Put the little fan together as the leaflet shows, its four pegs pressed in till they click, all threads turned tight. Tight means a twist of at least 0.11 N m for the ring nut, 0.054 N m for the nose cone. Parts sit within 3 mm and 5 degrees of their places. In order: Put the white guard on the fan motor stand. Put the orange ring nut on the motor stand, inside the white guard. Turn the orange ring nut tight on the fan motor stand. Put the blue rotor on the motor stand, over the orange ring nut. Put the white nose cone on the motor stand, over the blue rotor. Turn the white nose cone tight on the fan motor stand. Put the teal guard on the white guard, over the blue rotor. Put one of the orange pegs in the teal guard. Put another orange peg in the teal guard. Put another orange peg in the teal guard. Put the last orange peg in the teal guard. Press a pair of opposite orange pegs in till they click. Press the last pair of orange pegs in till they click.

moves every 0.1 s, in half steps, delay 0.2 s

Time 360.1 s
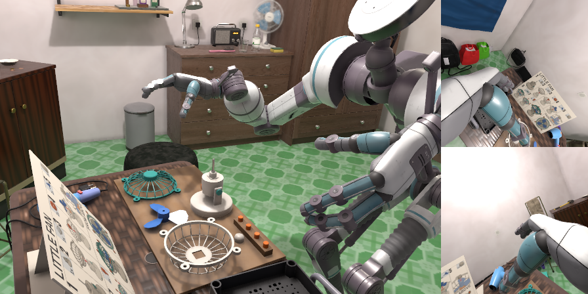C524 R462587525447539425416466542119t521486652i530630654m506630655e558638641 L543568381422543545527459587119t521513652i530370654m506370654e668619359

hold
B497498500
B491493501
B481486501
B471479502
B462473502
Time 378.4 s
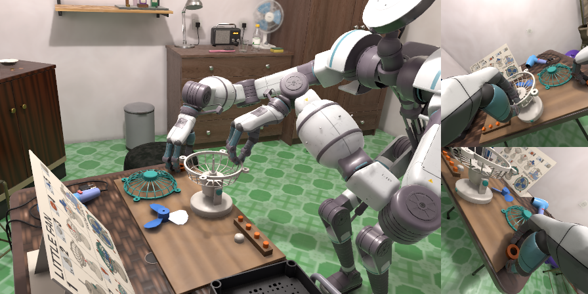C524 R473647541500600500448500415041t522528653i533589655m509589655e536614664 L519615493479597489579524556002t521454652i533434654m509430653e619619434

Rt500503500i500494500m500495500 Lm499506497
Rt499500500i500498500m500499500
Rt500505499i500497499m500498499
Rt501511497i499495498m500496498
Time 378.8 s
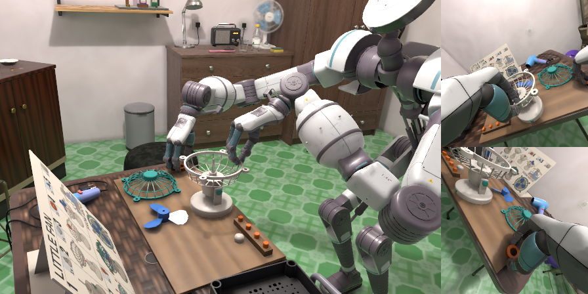C524 R473647541500600500448500415034t522531653i534586655m509584655e536614664 L519615493479597489580524556002t521454652i533434654m508430653e619619434

R500498502t501514497i499493498m499494498
R500486500m499494498
R501468498502492500500t501513497i499493499m500493498
R505452495502482500500
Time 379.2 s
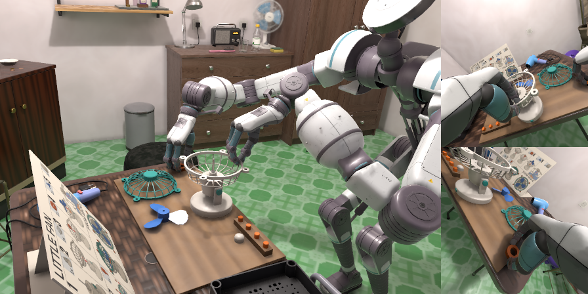C524 R473647541500600500448500415031t522533653i533585654m509584654e535614664 L519615493479597489580524556002t521454652i533434654m508430653e619619434

R508440490500466500500
R511434485500454498500
R512428483500444498500
R514424480500438500500
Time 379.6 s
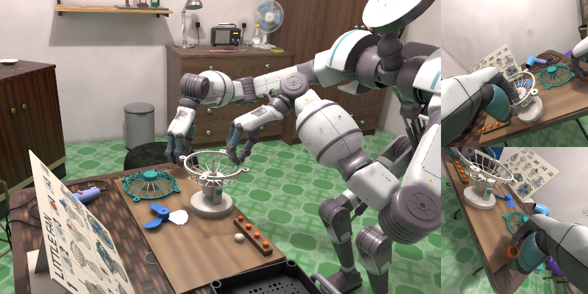C524 R475637540500600501463500407031t522533653i533585655m509584654e532610661 L519615493479597489580524556002t521454652i533434654m508430653e619619434

R516424480500436500500
R516424480500436498500e462464439
R514426480501436498500
R514426480501438498500
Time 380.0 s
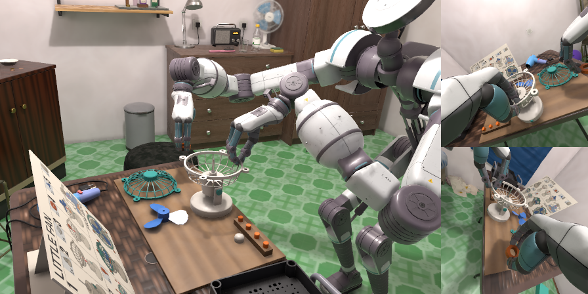C524 R478622536499600500505500400031t522533653i533585655m509584654e525604651 L519615493479597489580524556002t521454652i533434654m508430653e619619434

R512436483501446498500 Lt501491498
R511446485502454500500
R508464490502468500500
R504476493500480500500
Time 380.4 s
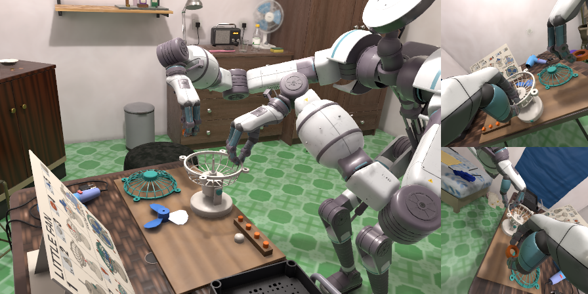C524 R480608532500600500544500410031t522533653i533585655m509584654e519597638 L519615493479597489580524556002t521454653i533434654m508431653e619619434

hold
hold
hold
R502500500
